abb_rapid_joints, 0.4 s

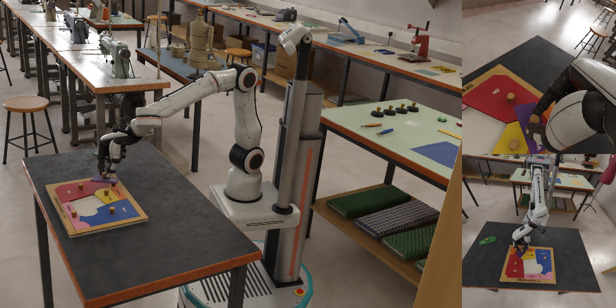R joints -20 5 105 -62 68 90, 644 81 888, 26 12 -96, 45 -89 1, 3, tips 21 49 176, 22 84 178, 9 63 98, -14 58 86, -30 57 78. Torso joints 294. Base. Camera 753 1751 1711, -31 -86 -40, -95 30 8
MoveAbsJ [-20.1,4.7,105.2,-62.1,67.6,90.3], vmax, fine, tool0;
g_MoveTo 3.1;
Set_thumb [21.5,48.8,176.2];
Set_index [22.3,84.0,177.9];
Set_middle [8.9,62.6,97.6];
Set_ring [-13.9,58.3,86.2];
Set_little [-30.5,57.1,78.2];
Set_torso [293.7];
Set_base [0.0,0.0,0.0];

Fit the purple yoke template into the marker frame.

MoveAbsJ [-25.5,16.7,90.2,-68.5,88.5,97.6], vmax, fine, tool0;
g_MoveTo 0.0;
Set_thumb [21.5,52.1,175.5];
Set_index [22.1,82.2,177.3];
Set_middle [8.8,62.3,97.2];
Set_ring [-14.1,58.6,86.0];
Set_little [-29.4,56.8,78.9];
Set_base [-0.1,0.1,0.0];
